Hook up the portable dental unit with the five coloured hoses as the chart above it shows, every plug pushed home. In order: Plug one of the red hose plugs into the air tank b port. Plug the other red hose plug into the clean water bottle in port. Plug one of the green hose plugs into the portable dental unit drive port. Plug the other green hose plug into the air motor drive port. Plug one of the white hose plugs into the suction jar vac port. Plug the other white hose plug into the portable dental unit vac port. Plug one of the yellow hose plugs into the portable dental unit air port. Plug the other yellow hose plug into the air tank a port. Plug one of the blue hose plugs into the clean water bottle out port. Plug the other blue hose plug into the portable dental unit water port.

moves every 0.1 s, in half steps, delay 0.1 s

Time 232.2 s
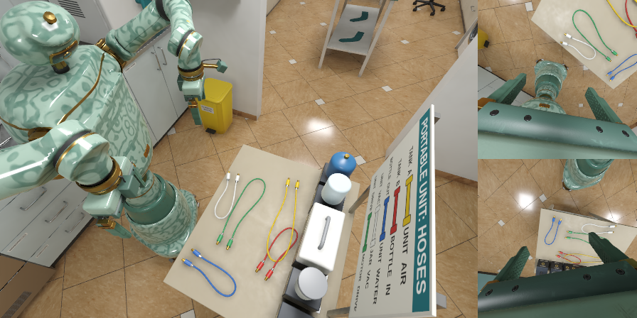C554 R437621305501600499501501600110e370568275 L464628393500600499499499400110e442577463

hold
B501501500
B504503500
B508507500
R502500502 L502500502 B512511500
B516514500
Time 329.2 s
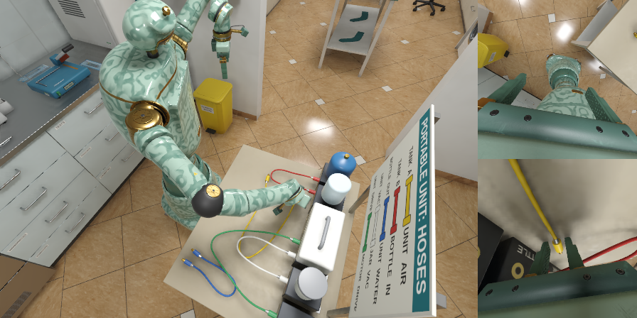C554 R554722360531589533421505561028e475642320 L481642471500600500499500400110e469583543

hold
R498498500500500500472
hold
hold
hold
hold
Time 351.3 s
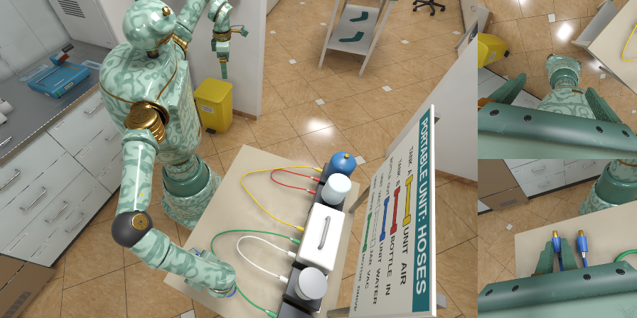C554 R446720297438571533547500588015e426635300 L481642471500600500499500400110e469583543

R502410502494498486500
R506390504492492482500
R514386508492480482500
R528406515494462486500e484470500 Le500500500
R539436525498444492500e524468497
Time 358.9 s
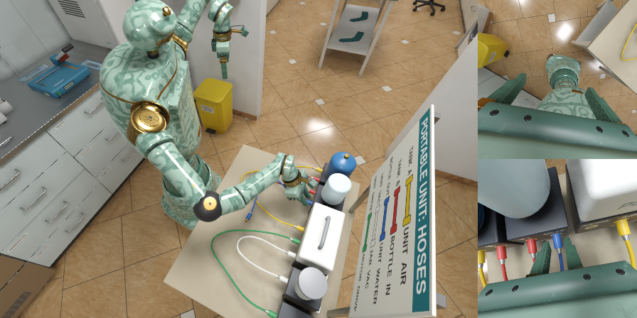C554 R558709351549584476456500410029e471658323 L481642471500600500499500400110e469583543

R428464502502550504500
R428486496500562504500
R428500492500568504500
R428502492502568504500
R428502490502568504500
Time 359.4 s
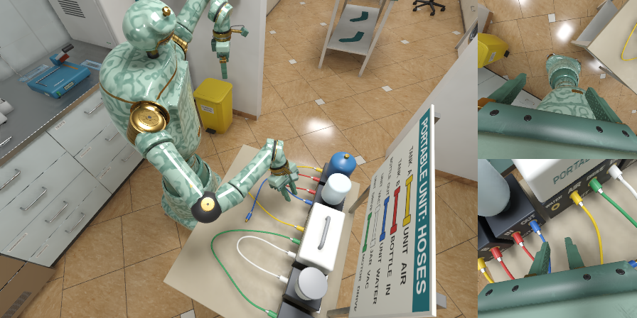C554 R542703351534585460423501436029e471656322 L481642471500600500499500400110e469583543

R428502490502570504500
R430500490502570504500
R430500490504570504500
R428500490504570504500
R426502490502570502500
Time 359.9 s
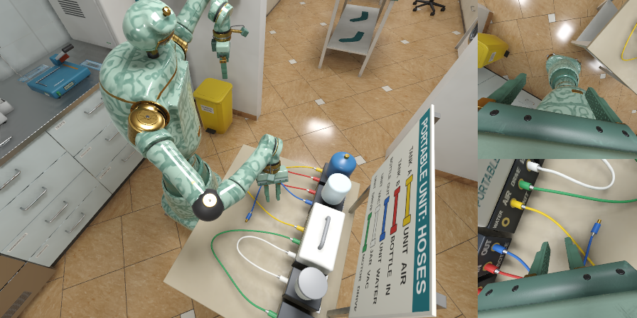C554 R524703348505587451400501491029e473651321 L481642471500600500499500400110e469583543

R430504490502568502500
R434512492504562502500
R448530489502548502500
R462546487502530500500
R478544489500516500500
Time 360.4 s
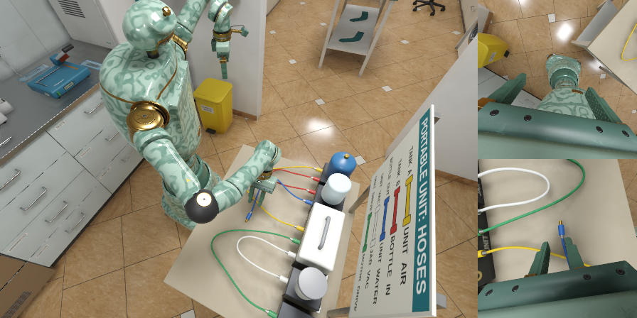C554 R507706346479588458410500544029e470644317 L481642471500600500499500400110e469583543

R490532492
R498516498
hold
R500500500
hold
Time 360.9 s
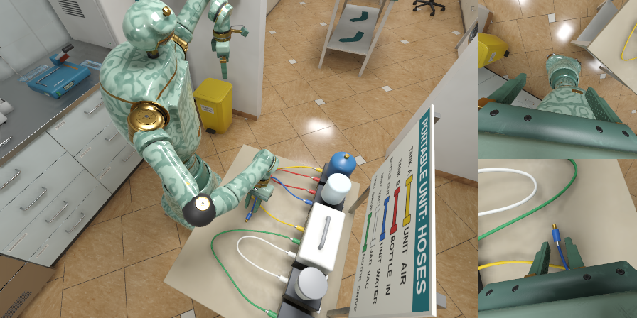C554 R504714344476588459414500550029e468648316 L481642471500600500499500400110e469583543

R498500498
R498510494502500500500
R496522488
R492534482
R490536482500498498500
R492530486
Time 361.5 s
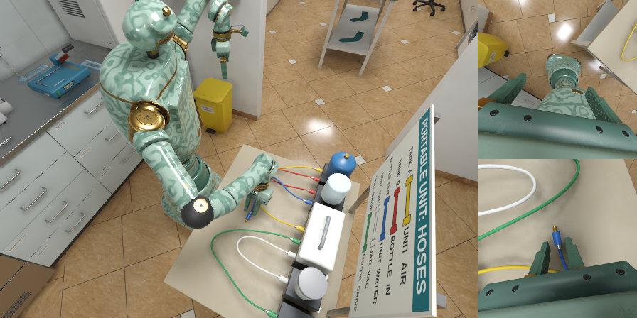C554 R504718342476588460414500550029e466650316 L481642471500600500499500400110e469583543

R494520492
hold
R498502498
hold
R500500500500500500471
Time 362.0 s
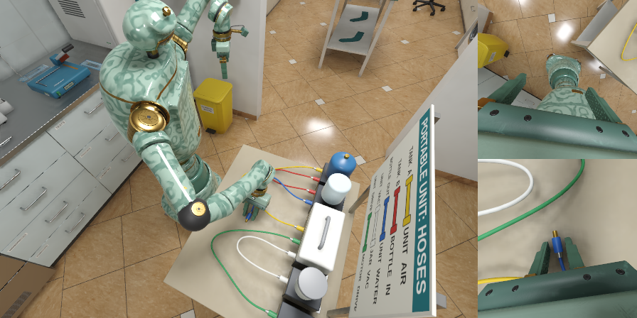C554 R502723339477589460413500549029e464652315 L481642471500600500499500400110e469583543

hold
hold
hold
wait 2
R498484502
R500464504
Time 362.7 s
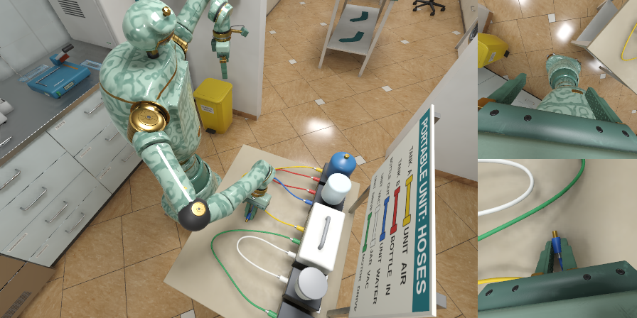C554 R502722340477589460413500549014e464652315 L481642471500600500499500400110e469583543

R506438504500494500500
R514422504500486502500
R528434503498466502500
R540462503498448502500
R546486503496438500500e504520508
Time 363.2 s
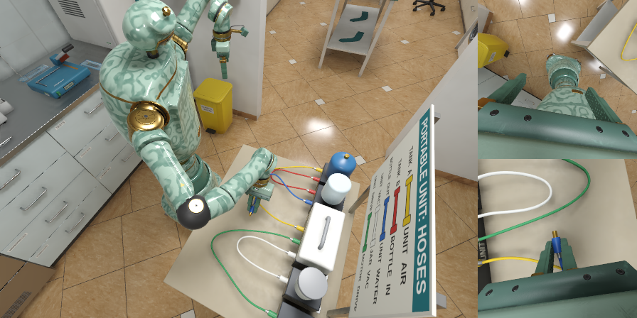C554 R507707341484588456406500534014e465645314 L481642471500600500499500400110e469583543

R548498503496436498500
R546502503496436498500
R548502503498434498500
R548502503498434498500
R548504501498436496500
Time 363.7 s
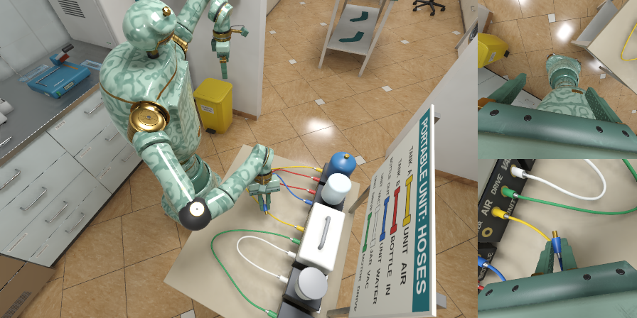C554 R520707341513587452404499472014e464652315 L481642471500600500499500400110e469583543

R548504501498436496500
R546502503498434496500
R546502503498434496500
R548502503500436494500
R552506499500440494500
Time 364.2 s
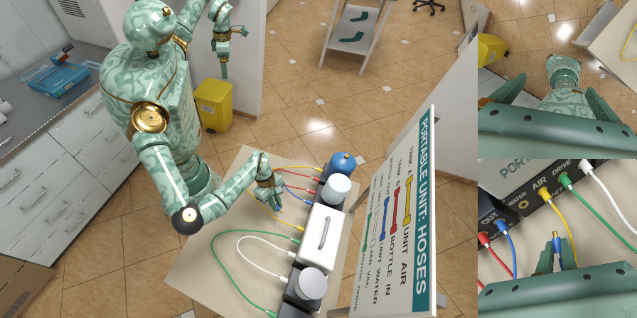C554 R533708342539586466435500424014e458654312 L481642471500600500499500400110e469583543

R554512495500446496500
R554520487500464496500
R552522481
R540516483500496498500
R526506489
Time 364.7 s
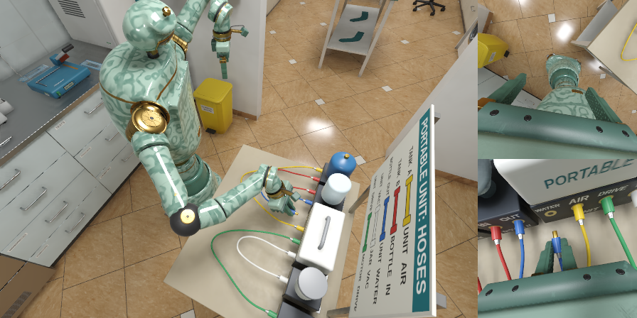C554 R545712339548585477457500410014e458654312 L481642471500600500499500400110e469583543

R512500494
hold
hold
hold
R504500498
R510500494502500502500
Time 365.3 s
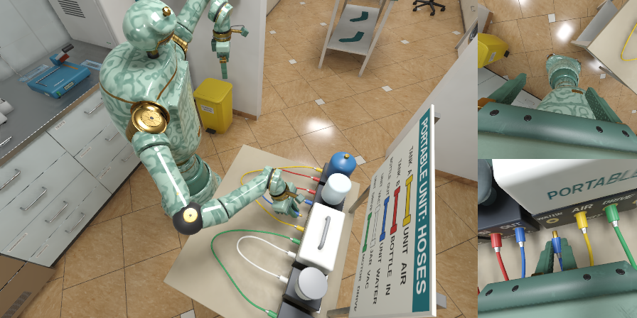C554 R548713338548585477457500410014e460655313 L481642471500600500499500400110e469583543

R512498494
R510498496
R510498496
R512498494
R512498494
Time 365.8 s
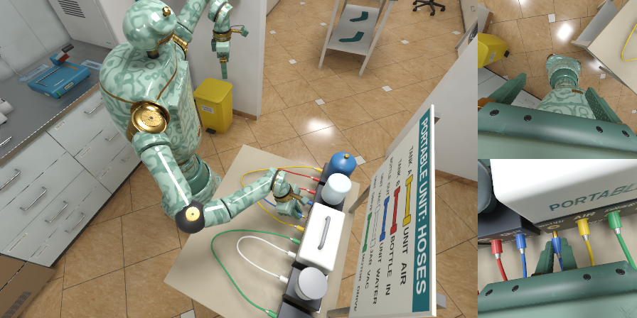C554 R550713336547585478457500410014e461655314 L481642471500600500499500400110e469583543

R510498496
R508498496
R508498496500500500500
hold
hold
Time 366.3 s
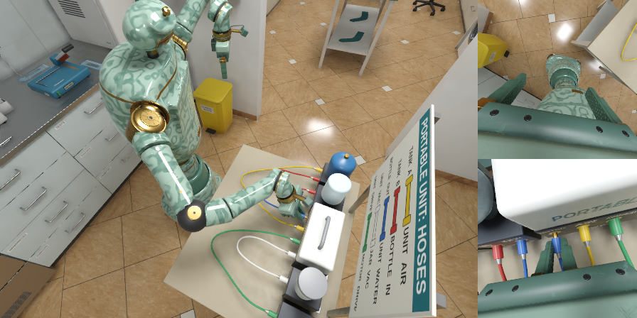C554 R553713335547586478457500410014e463655315 L481642471500600500499500400110e469583543

hold
R508500496
R512500494
R516500492
R518500490
R522502489
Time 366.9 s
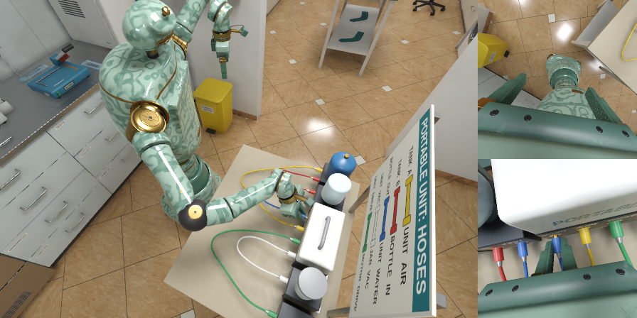C554 R554713335546586478457500410014e463656316 L481642471500600500499500400110e469583543

R522502487
R516502492
hold
R506500496
R498500500
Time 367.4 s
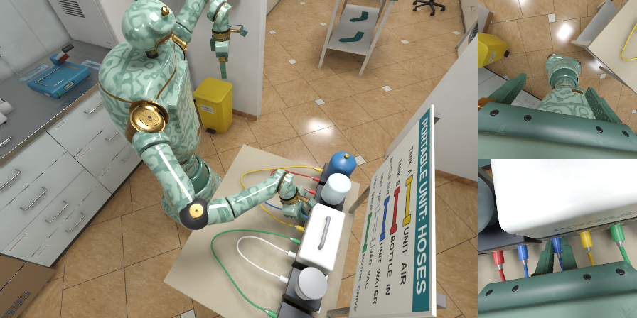C554 R555713334546586479457500410014e464656316 L480642472500600500499500400110e469583543

R496500502
hold
hold
hold
R498500502500500500510
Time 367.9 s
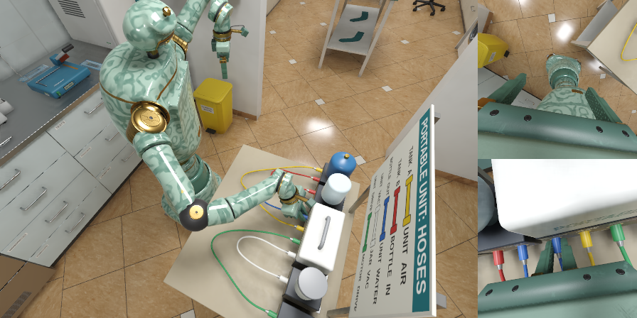C554 R555713334547585478457500410014e464656316 L481642471500600500499500400110e469583543

hold
hold
hold
R498498500
R492488502
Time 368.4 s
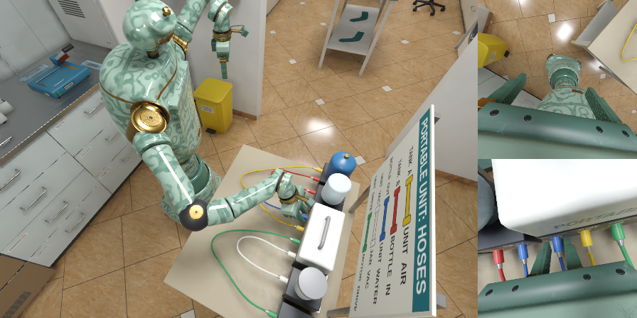C554 R554713335547585478457500410024e464656316 L481642471500600500499500400110e469583543

R484472506500500500504
R468452513
R455438521
R441428528
R431426532500500502500
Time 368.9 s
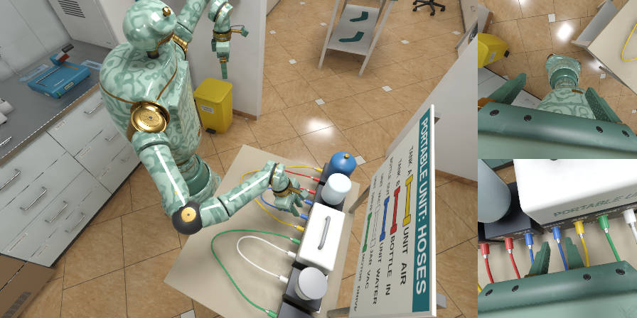C554 R545700339548585478457501410028e459650311 L481642471500600500499500400110e469583543

R427430534
R429438532
R439448528
R453458523
R466472517
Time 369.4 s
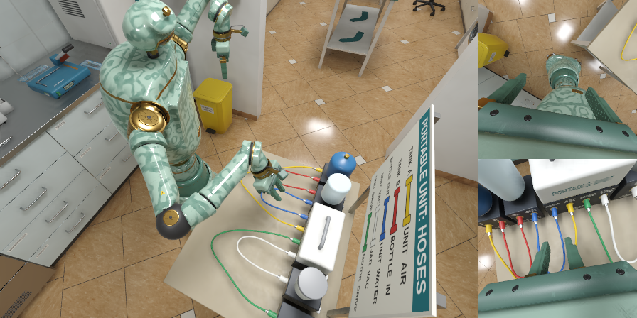C554 R529685346548585478457501410028e453643306 L481642471500600500499500400110e469583543

R478482511
R488490504
hold
hold
hold
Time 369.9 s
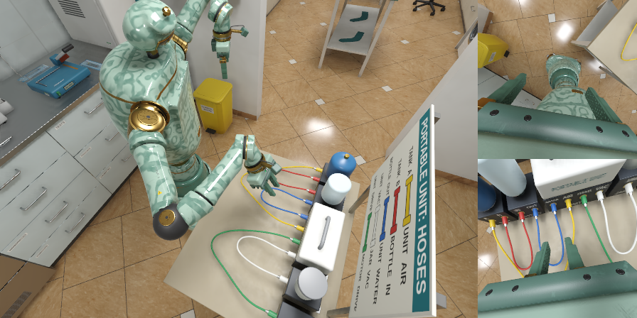C554 R526682348547585478457500410028e452642306 L481642471500600500499500400110e469583543

hold
hold
hold
hold
hold
